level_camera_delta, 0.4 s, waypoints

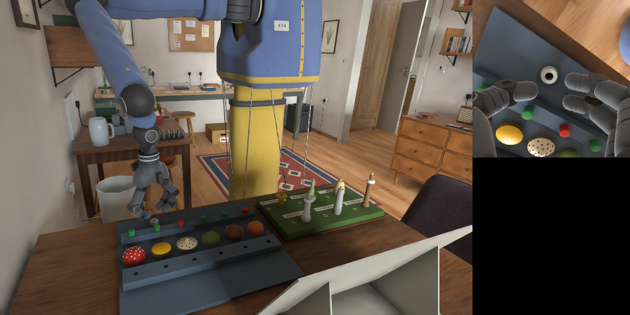R -243 498 774, 2 100 1, 62 -2 79, 31, tips 0 -28 159, 15 26 160, -15 26 160. Base. Camera 1293, 1 36 93, 100 -3 0

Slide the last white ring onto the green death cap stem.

R494515499499500500501t500500500i500500500m500500500 B500500500
